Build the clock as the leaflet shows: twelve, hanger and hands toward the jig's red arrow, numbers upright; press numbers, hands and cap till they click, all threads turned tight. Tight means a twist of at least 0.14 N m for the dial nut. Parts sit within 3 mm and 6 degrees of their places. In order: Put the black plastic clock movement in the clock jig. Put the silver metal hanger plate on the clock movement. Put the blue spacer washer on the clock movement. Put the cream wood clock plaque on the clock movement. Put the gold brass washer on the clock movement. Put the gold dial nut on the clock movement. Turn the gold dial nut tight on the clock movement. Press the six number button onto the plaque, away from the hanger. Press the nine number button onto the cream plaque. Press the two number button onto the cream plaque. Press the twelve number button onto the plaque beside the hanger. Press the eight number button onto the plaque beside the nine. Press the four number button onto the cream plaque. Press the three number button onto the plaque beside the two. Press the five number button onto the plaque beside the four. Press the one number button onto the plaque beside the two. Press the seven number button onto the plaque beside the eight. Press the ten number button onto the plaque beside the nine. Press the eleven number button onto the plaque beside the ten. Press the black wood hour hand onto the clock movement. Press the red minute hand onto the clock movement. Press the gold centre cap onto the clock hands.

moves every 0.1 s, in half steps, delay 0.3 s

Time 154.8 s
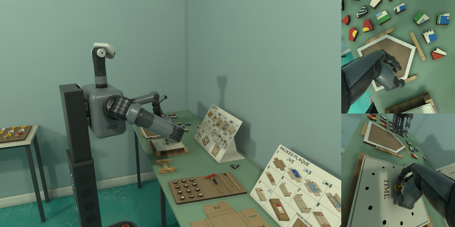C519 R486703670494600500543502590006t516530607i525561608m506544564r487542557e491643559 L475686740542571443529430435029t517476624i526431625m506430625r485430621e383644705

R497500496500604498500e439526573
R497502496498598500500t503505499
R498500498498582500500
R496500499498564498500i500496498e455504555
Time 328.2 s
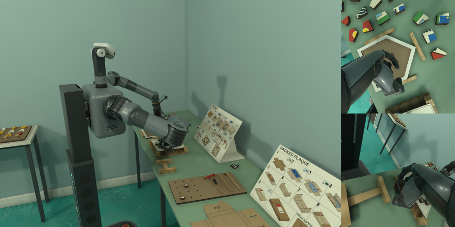C519 R483691628498600500422498562010t517528608i526564608m506545564r486542557e499626532 L475686740541571443528430434015t517475607i526432609m506456574r487460567e387593719

R460502621502500502500e488518617
R460504619
R467516599502500500500
R476528576
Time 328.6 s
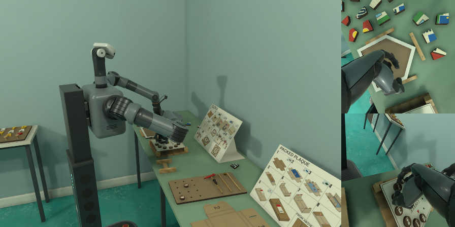C519 R473692655498600500421498561010t517528608i526564608m506545564r486542557e499631558 L475686740541571443528430434015t517475607i526432609m506456574r487460567e387593719

R488538544
R498542514
R502528500502500500500
R502510498
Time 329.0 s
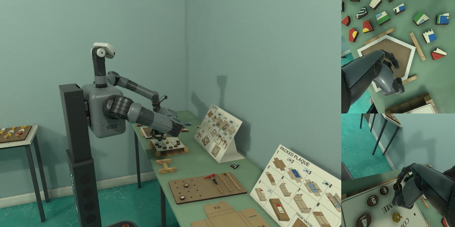C519 R466696675497600500421498561010t517528608i526564608m506545564r486542557e493634575 L475687740541571443528430434015t517475607i526432609m506456574r487460567e387593719

hold
hold
R502504498502498500500t501507497i500493497
R500508498502494500500t501508497i499492497
